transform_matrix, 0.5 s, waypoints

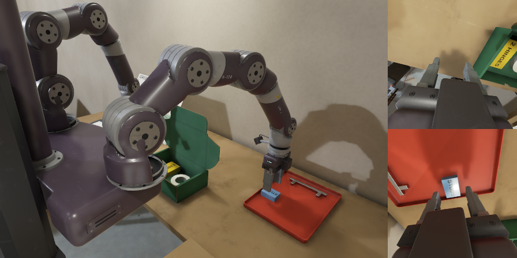R 517 -337 862, 0 0 -100, -99 13 0, 58. L 365 219 917, 1 0 -100, 0 -100 0, 56. Base. Camera -229 -571 1396, 71 56 -41, 63 -78 2
right matrix: -0.128 -0.992 0.002 0.517 -0.992 0.128 0.000 -0.337 0.000 -0.002 -1.000 0.862; gripper: 0.058
left matrix: 1.000 -0.001 0.009 0.365 -0.001 -1.000 -0.001 0.219 0.009 0.001 -1.000 0.917; gripper: 0.056
base: 0.000 0.000 0.000

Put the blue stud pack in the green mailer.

right matrix: -0.128 -0.992 0.006 0.519 -0.992 0.128 -0.001 -0.338 0.000 -0.006 -1.000 0.817
left matrix: 1.000 -0.001 0.008 0.365 -0.001 -1.000 -0.001 0.219 0.008 0.001 -1.000 0.917
